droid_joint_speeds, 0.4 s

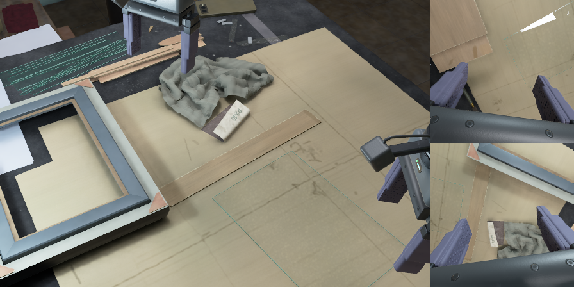R joints 27 -7 -7 69 15 -90 140, 602 -150 252, 11 7 -99, 57 -82 1, 94. L joints 5 -4 10 98 19 -95 122, 482 301 244, 16 -8 -98, -48 -87 -1, 94. Torso joints 672. Base. Camera 866 550 795, -32 -62 -71, -88 47 0

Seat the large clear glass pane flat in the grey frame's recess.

[-0.46, -0.08, -0.33, 0.58, 0.36, 0.20, 0.29, 0.00, -0.27, -0.14, -0.18, 0.30, 0.32, 0.32, 0.37, 0.00, 0.000, 0.000, 0.000, 0.000]
